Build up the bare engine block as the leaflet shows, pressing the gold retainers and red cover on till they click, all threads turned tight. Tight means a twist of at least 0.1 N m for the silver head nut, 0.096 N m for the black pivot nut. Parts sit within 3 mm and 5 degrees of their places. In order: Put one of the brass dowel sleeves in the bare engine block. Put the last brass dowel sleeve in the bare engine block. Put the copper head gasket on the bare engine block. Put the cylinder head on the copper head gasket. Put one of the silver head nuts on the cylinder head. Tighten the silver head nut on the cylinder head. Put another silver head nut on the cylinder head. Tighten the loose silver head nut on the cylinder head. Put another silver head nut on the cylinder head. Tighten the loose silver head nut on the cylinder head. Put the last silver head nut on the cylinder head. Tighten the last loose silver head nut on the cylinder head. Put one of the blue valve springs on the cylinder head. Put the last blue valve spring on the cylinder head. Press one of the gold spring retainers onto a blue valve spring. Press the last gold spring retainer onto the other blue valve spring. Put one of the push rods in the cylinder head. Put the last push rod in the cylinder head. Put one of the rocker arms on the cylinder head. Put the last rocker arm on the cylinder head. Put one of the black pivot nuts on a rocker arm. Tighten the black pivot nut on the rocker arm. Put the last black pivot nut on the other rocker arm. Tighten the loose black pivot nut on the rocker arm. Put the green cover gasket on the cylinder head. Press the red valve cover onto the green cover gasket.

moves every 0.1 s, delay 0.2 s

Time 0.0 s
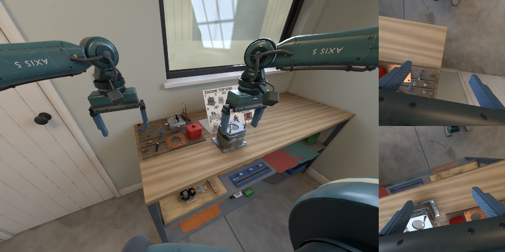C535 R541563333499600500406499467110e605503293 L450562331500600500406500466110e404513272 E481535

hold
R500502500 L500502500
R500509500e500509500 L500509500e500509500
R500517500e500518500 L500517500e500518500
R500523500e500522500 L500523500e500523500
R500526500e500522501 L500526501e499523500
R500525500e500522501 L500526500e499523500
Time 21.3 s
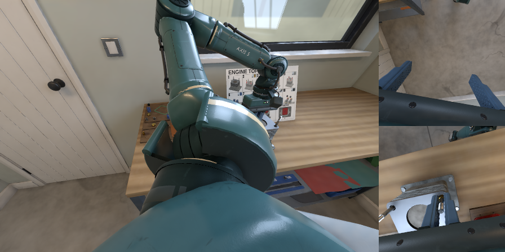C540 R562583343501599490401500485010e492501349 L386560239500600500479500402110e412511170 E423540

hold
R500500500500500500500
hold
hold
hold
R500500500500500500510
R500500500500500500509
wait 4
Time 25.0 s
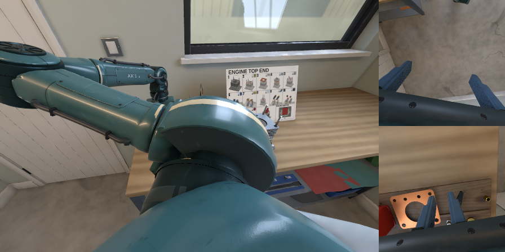C540 R467596360502599489403499477023e435520300 L386560239500600500479500402110e412511170 E423540

R454515508500499501500
R460513507
R469511506501499500500e499506501
R478507505e500502502
R488503502500499501500e500502502
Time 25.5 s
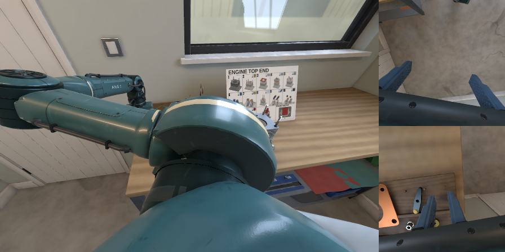C540 R445604363503599488403500475023e433527298 L386560239500600500479500402110e412511170 E423540

hold
hold
hold
R503507502
R506513503
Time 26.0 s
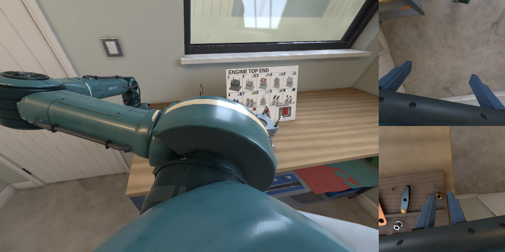C540 R442605364502599488403499474023e433528299 L386560239500600500479500402110e412511170 E423540

R505514503
R502511501
R500506500
hold
R500500500500501500500
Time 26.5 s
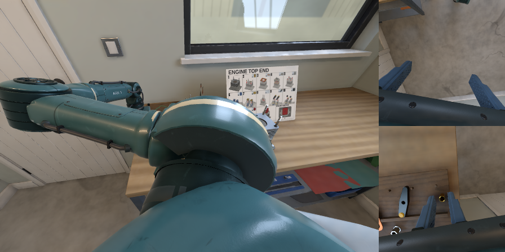C540 R443611365502599488403499474023e433531300 L386560239500600500479500402110e412511170 E423540

R500500500500501500477
hold
hold
hold
hold
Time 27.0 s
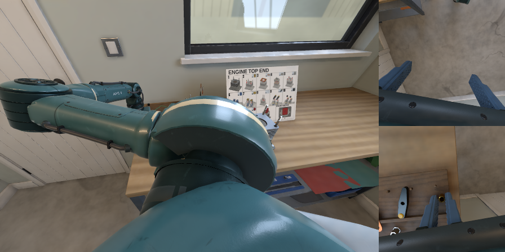C540 R443611365502599488403499475011e433531301 L386560239500600500479500402110e412511170 E423540

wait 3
R501490500
R504479499
R514473498500499500500
R527472497
R539477495499499500500e505481503
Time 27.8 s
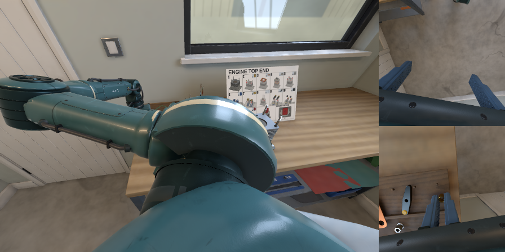C540 R445605365502599488403499475011e433527299 L386560239500600500479500402110e412511170 E423540

R547484494499498499500e506483508
R552486495500498499500
R552487495
R551487494500499499500
R551487494500498499500
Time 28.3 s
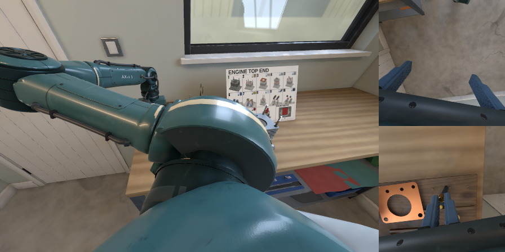C540 R471593362502599489404499472011e436518303 L386560239500600500479500402110e412511170 E423540

R551487494
R552487494500499500500
R551487494499498499500e518485527
R551486494499498499500
R551486494
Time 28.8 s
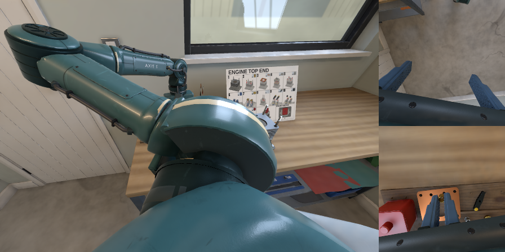C540 R497587359502599489405499469011e444511316 L386560239500600500479500402110e412511170 E423540

R552486494500499499500
R551486494500498499500
R550485494500498500500
R551485494500498500500
R551485495
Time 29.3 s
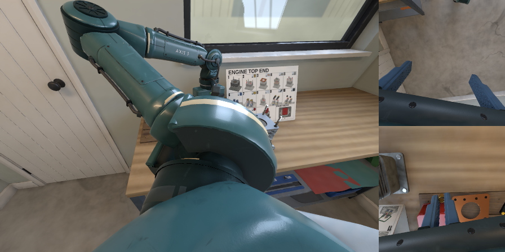C540 R525579356503599489406499466011e459504332 L386560239500600500479500402110e412511170 E423540

R550486495500499499500
R550487494500498499500
R551489494
R552491494500499499500
R553492494501498499500
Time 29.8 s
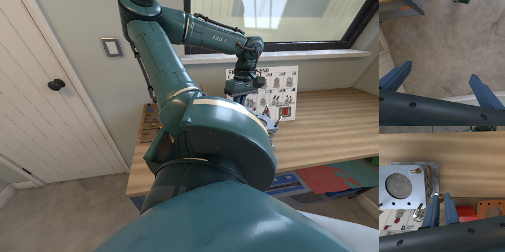C540 R556571352503599490407499463011e481501346 L386560239500600500479500402110e412511170 E423540

R552493494
R548494494500499499500
R543495495500499499500
R532499497
R521502499500499499500
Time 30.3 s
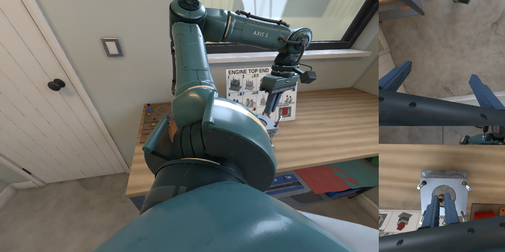C540 R580567349504599490408500461011e505504353 L386560239500600500479500402110e411511170 E423540

R510502500e508508504
hold
hold
hold
hold
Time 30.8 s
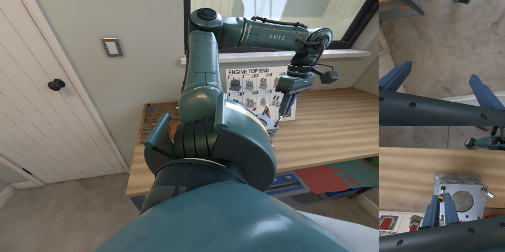C540 R588568349505599490409501460011e510507355 L386560239500600500479500402110e412511170 E423540

R499502499
R498504498500500501500
R498505498
R499505499
R500505500
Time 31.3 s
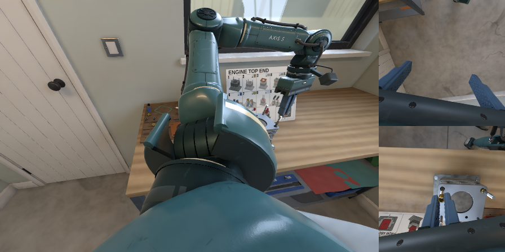C540 R588569348504599490409500460011e510507355 L386560239500600500479500402110e412511170 E423540

R500506500
R500508500
R500500500
hold
hold
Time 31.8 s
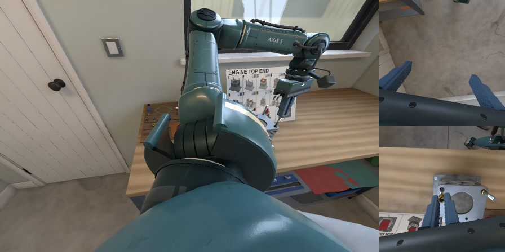C540 R588570348504599491409500460011e510507355 L386560239500600500479500402110e412511170 E423540

hold
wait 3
R501500500499500500500
hold
R501502500
R500504500
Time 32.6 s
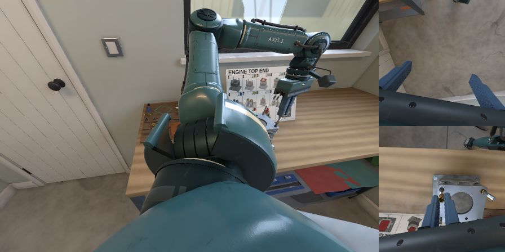C540 R588570348504599489409499460011e511507355 L386560239500600500479500402110e412511170 E423540

R500507500
R500500500
hold
R500498499
hold
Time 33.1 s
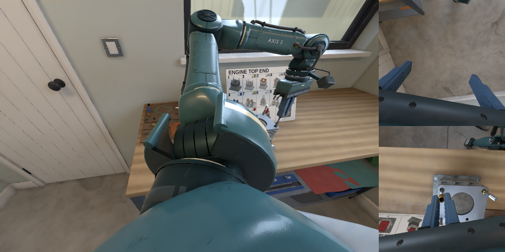C540 R588570348504599490409500460011e511507355 L386560239500600500479500402110e411511169 E423540

hold
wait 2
R500500500499500499500
R500500501
R499501501499500500500
R500504501
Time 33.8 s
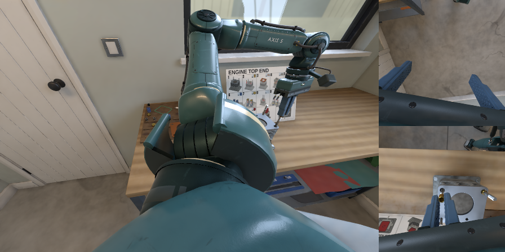C540 R588570348505599489408500460011e510508355 L386560239500600500479500402110e412511170 E423540

R500506500
R500507500
R500505500
R499505500
R499506500
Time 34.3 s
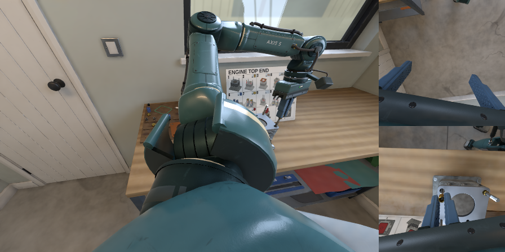C540 R588572348505599488409499460011e510509355 L386560239500600500479500402110e412511170 E423540

R499506500
R499506500
R499506500
R499506500
R499506500
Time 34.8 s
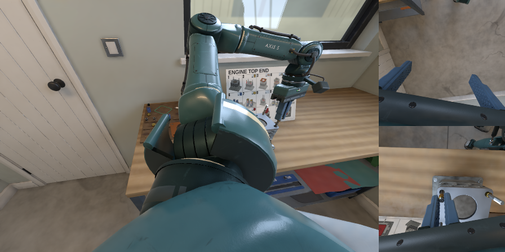C540 R588576348505599488408500460011e510509356 L386560239500600500479500402110e411511170 E423540

R499506500
R499506500
R499507500
R499506500
R499506500
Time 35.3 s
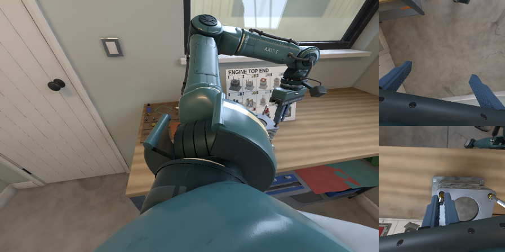C540 R588579348505599488408500460011e511510356 L386560239500600500479500402110e411511170 E423540

R499506500
R499507500
R499506500
R499506500
R499506500
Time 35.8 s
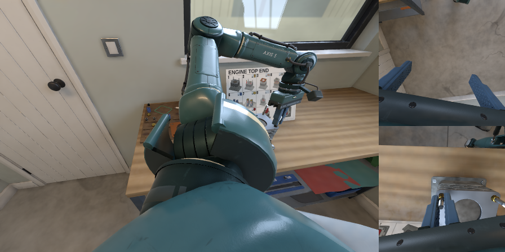C540 R588582348505599488408499460011e511511356 L386560239500600500479500402110e411511170 E423540

R499506500
R499505500
hold
R499502500
hold
hold
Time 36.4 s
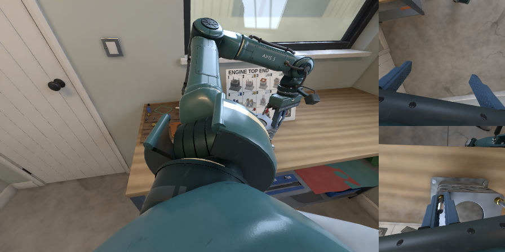C540 R588584348505599488408500460011e512511357 L386560239500600500479500402110e412511170 E423540

R500500500
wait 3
R500500500500500500510
R500500500500500500508
hold
hold
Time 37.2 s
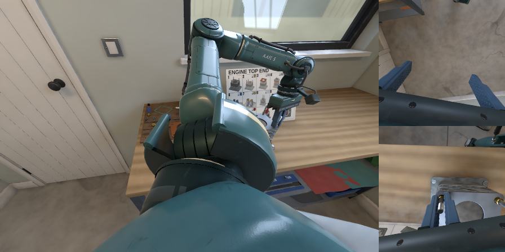C540 R588584348504599488408499460018e512512357 L386560239500600500479500402110e412511170 E423540

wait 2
R500491500
R498480500500500500525
R494470501500501500500
R489466502500504500500
R482476504501514500500
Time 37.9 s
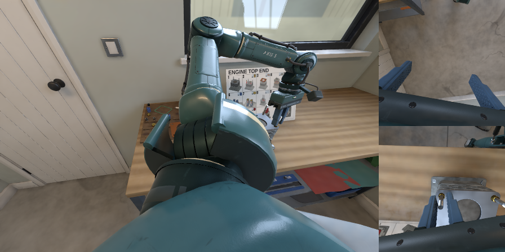C540 R587578348505599488408499460024e510509356 L386560239500600500479500402110e412511170 E423540

R477489505501525499500
R471497507501530500500
R467500509501531500500
R465502508502531500500
R465504508502530500500e472498494
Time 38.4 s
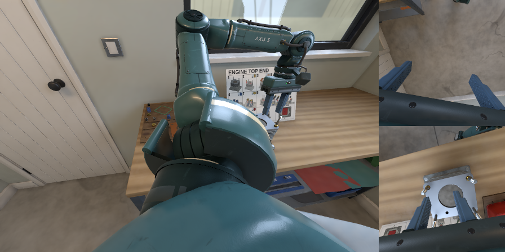C540 R575569351501599488400500497044e498508354 L386560239500600500479500402110e412511170 E423540

R465506509501530500500e473499493
R466509509501531500500
R465512509501531500500
R465514509501530499500
R466516509501531499500
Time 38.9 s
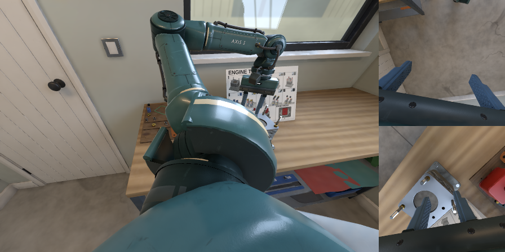C540 R554573356495600492418501558044e482509351 L386560239500600500479500402110e412511170 E423540

R467517509501531500500
R466517509501531500500
R466515508501530499500
R466514508501530499500
R467514509501530499500e474507483
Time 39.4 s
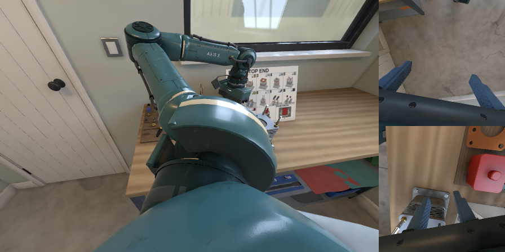C540 R537582360493600496459501591044e466515345 L386560239500600500479500402110e411511170 E423540

R467513509500531499500
R466511509500531499500
R466511508501531499500
R466511508501530500500
R466512509500531500500
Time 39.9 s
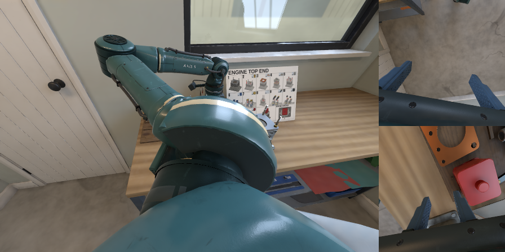C540 R518589365495600500516501599044e452521334 L386561239500600500479500402110e412511170 E423540

R467512509500531499500
R467511508500531499500
R467511508500530500500e486507480
R466512508500530500500e488505480
R466512508500531500500
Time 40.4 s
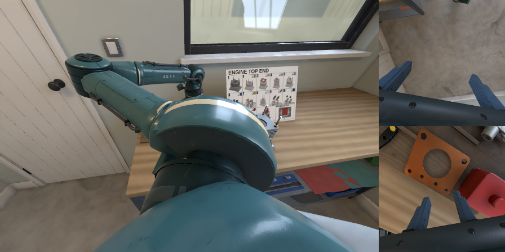C540 R500595370497600501568501574044e442527323 L386561239500600500479500402110e412511170 E423540

R469510508500529500500
R473509507500525500500
R478508505500520500500
R485505503500514500500
R492503502500508500500
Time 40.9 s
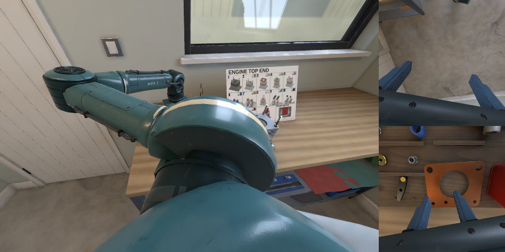C540 R483601374498600502595501530044e437532315 L386560239500600500479500402110e412511170 E423540

hold
hold
hold
R501506500
R501513500
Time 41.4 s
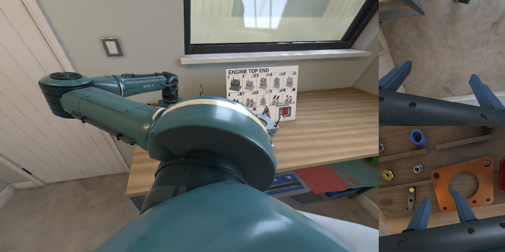C540 R480602374498600502598501520044e437532314 L386560239500600500479500402110e412511170 E423540

R500517500
R500517500
R500514500
R500510500
R500505500
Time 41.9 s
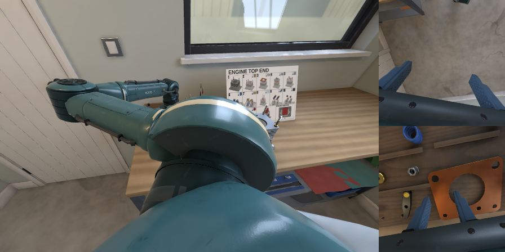C540 R480611374498600502598501520044e437537315 L386560239500600500479500402110e412511170 E423540

hold
hold
R500500500500500501460
R500500500500500501460
R500500500500500500460
R500500500500500500466
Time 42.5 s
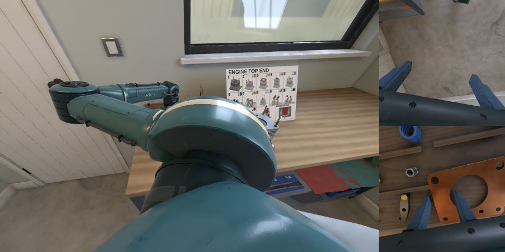C540 R480611374498600502598502520038e437537315 L386560239500600500479500402110e412511170 E423540

hold
hold
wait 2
R500489500
R501478500
R506467499500498499500e501480498
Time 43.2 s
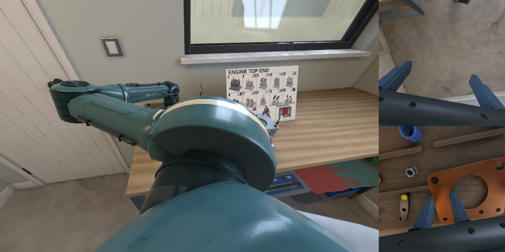C540 R480610374497600502598502520031e437536315 L386560239500600500479500402110e412511170 E423540

R510462498500496499500
R516468497499488500500
R520476496499480500500
R525479496499476500500
R528478495500476499500
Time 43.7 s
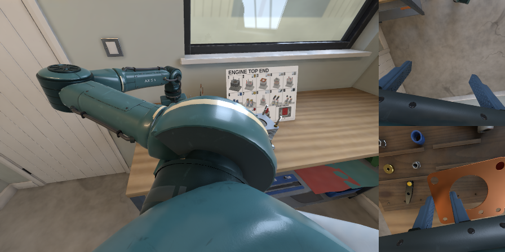C540 R486594373497600501594502534031e439527316 L386560239500600500479500402110e412511170 E423540

R529478495500476499500
R530478495499475499500
R530481495499475499500
R529483495499476499500
R529484495500475500500
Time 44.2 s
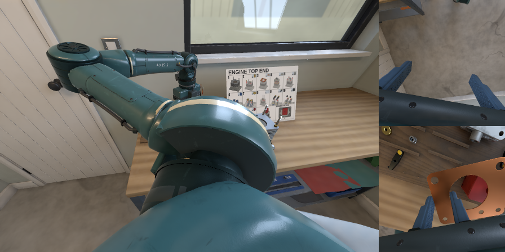C540 R501582371498600500569502573031e445518324 L386560239500600500479500402110e412511170 E423540

R529486495500475500500e518481513
R530489495500475499500e518482512
R529490496500476499500
R529491496500476499500
R530491495500475499500
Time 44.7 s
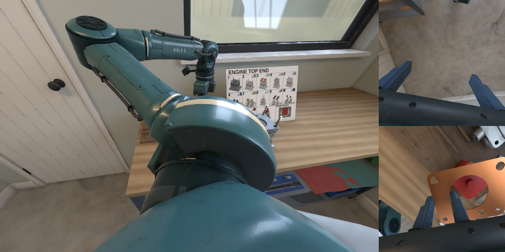C540 R519575368498600499524501597031e455509331 L386560239500600500479500402110e412511170 E423540

R529492495500475499500
R529493495500476499500
R530493495500476500500
R530493495500475500500
R529493496500475499500e525485506
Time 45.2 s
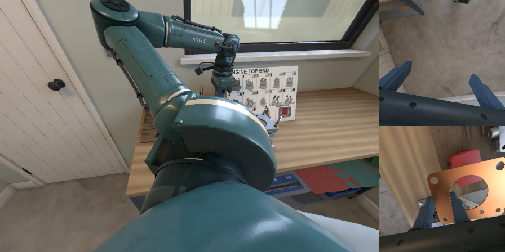C540 R535570365499600499477501597031e467501337 L386560239500600500479500402110e412511170 E423540

R529494496500476499500
R529494495500476499500
R529495495500475500500
R529496495500475500500
R530497495500476499500
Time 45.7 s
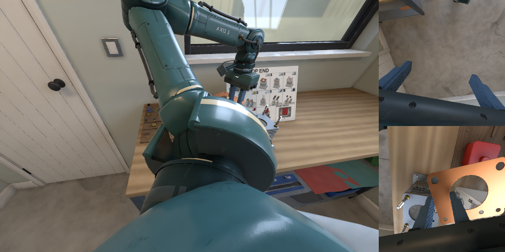C540 R549568363500600499439501579031e481494341 L386560239500600500479500402110e411511170 E423540

R529499495500476499500
R529501495500475500500
R529502496500476500500e527499506
R529503495500476500500e524509512
R529504495500476500500e521516515
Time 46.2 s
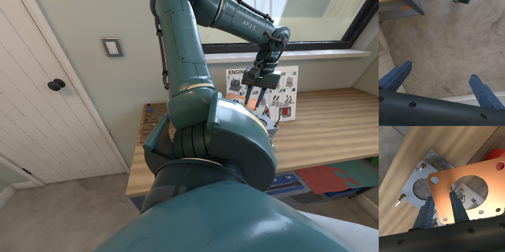C540 R567567360500600500408500538031e497491343 L386560239500600500479500402110e411511170 E423540

R528505496500475500500e522519516
R527504496500477500500e521520516
R524504496500480500500e519521515
R518503497500484500500e514520512
R513502498500488500500e510517509
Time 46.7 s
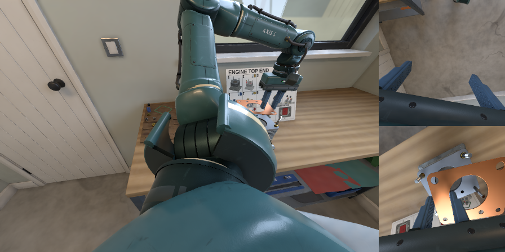C540 R581570358500600500400500499031e508501351 L386560239500600500479500402110e411511170 E423540

R507501499501494500500e506510505
R502500499
R499499500500500500500
R499499500
hold
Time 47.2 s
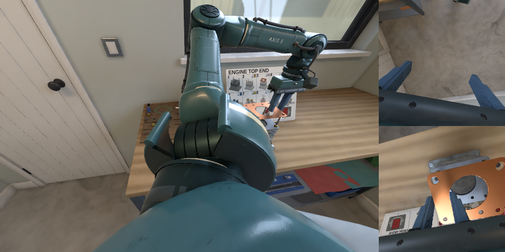C540 R586571357500600501401500484031e511505354 L386560239500600500479500402110e412511170 E423540

R499502500500500501500
R498504501e499506503
R498504501499500501500e498510505
R499503500e499509504
R499502500e499505502
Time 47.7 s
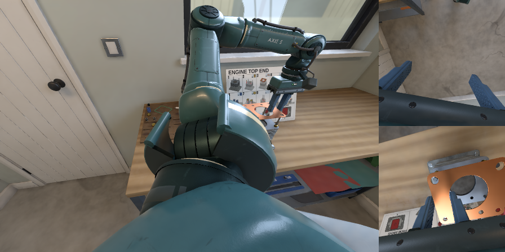C540 R585572357500600501401500484031e511508355 L386560239500600500479500402110e412511170 E423540

R499502500
R500501500
R500502500
R500503500
R500505500
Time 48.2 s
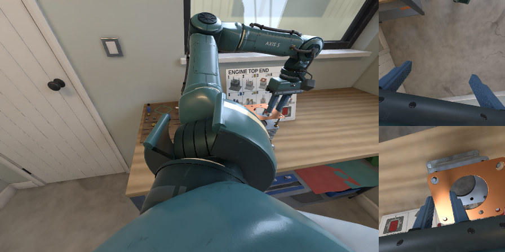C540 R585573358499600501401499484031e511509356 L386560239500600500479500402110e412511170 E423540

R500506500
R500507500
R500506500
R500505500
R500505500
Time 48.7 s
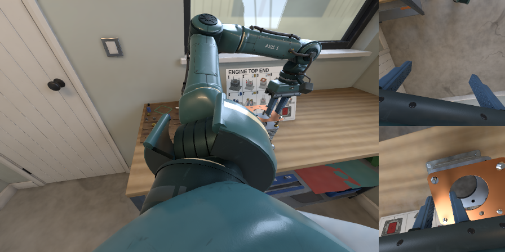C540 R585576357499600500401499484031e511510356 L386560239500600500479500402110e412511170 E423540

R500505500
R500505500
R500505500
R500505500
R500506500
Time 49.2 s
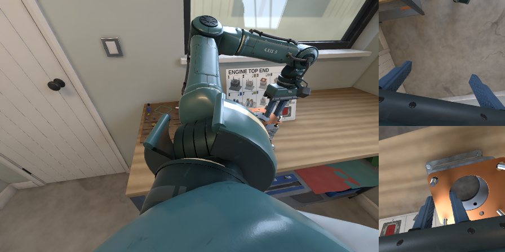C540 R585578357499600500401499484031e512511356 L386560239500600500479500402110e412511170 E423540

R500506500
R500506500
hold
R500500500
hold
